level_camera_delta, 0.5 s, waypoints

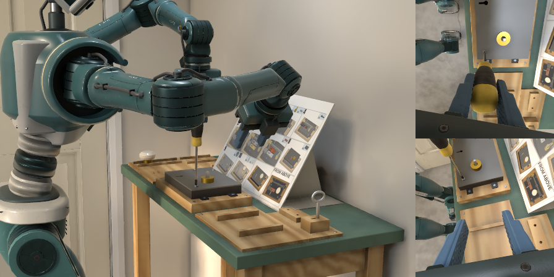R 98 286 1402, -26 74 62, 92 0 39, 48. L -26 256 1549, -1 100 -1, 99 1 16, 29. Base. Camera 477, 0 20 98, 100 0 0

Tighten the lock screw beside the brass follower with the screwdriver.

R500500500500500500500 L500502500500500500473 B500500500
